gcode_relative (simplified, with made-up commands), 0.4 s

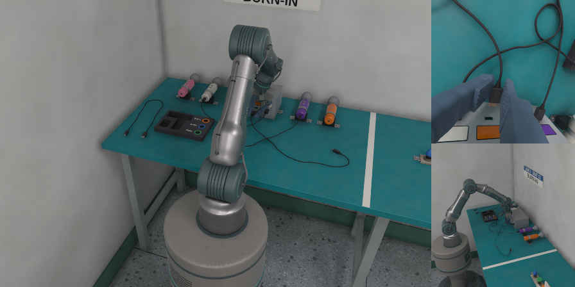R 502 289 831, -12 24 -96, -39 88 27, 15. Base. Camera -568 -590 1724, 55 57 -61, 71 -70 -1

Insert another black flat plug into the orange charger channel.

G91 G1 X17.0 Y8.3 Z0.2 A0.0 B0.7 C1.0 S0.0
